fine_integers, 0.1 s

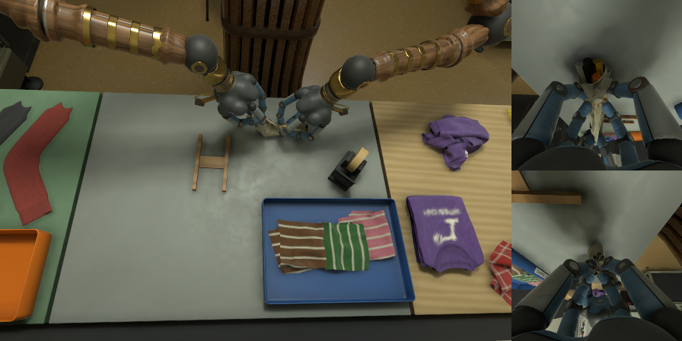R 363 -57 87, 1 51 -86, -70 62 36, 3, tips 0 -10 180, 13 3 180, -2 13 177, -15 1 179. L 358 50 30, 5 -47 -88, 65 69 -33, 37, tips 0 30 178, 21 -6 174, 0 -27 177, -29 0 178. Base. Camera 824 -112 800, -37 7 -93, 1 100 7
36311,-5692,8685,-10780,26354,7177,276,0,-957,17971,1345,347,18046,-182,1279,17684,-1466,144,17945,35807,4955,2996,9707,26915,-6446,3724,0,3004,17809,2141,-575,17373,-16,-2680,17680,-2873,-26,17786,0,0,0

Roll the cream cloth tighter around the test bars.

36322,-5722,8769,-10778,26352,7179,0,0,1636,16176,-2445,41,15253,29,-1592,15597,2127,41,15349,35853,4943,2648,9692,26882,-6418,4019,0,3066,17879,2937,29,17866,-17,-2930,17768,-2973,-26,17786,12,16,-1
